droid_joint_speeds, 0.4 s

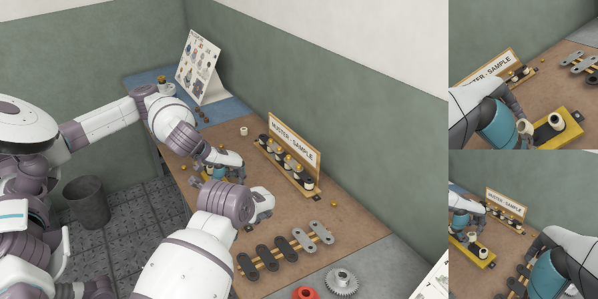R joints 148 83 -93 120 -82 65 -150, 635 -334 1024, -6 25 -97, 97 26 0, 54, tips 22 7 153, 21 108 155, 9 54 93. L joints 126 22 -80 115 56 -99 87, 688 -99 939, 1 0 -100, -100 -1 -1, 14, tips 21 -34 153, 23 -80 155, 9 -55 78. Torso joints 277. Base. Camera 391 -887 1693, 28 76 -58, 91 -41 -10

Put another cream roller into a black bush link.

[0.00, 0.00, 0.00, 0.00, 0.00, 0.00, 0.00, 0.55, 0.000, 0.000, 0.000, 0.000, 0.000, 0.000, 0.000, 0.000, 0.000, -0.08, 0.01, -0.05, 0.02, -0.09, 0.03, 0.02, 1.00, 0.000, 0.000, 0.000, 0.000, 0.000, 0.000, 0.000, 0.000, 0.000, 0.000, 0.000, 0.000, 0.000]
